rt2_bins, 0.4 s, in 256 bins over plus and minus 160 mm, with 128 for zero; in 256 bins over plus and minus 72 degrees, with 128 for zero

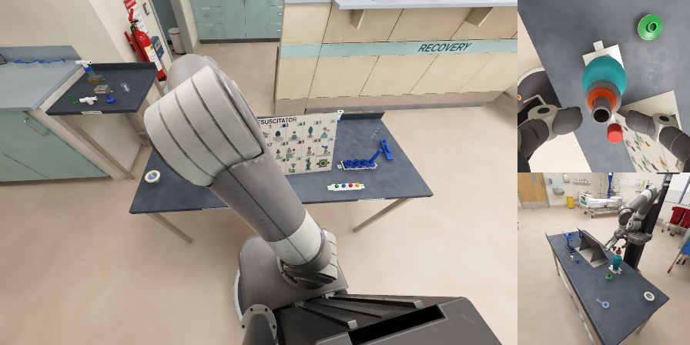R 539 186 244, -2 1 -100, 88 -48 -2, 44, tips 0 -34 158, 30 119 162, 0 33 160, -30 124 157. Base. Camera 10 142 781, 55 -12 -82, -21 -98 0

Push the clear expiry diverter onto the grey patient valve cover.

0 128 127 138 128 128 128 184 128 128 128 128 127 129 128 127 128 128 128 128 128 128 128
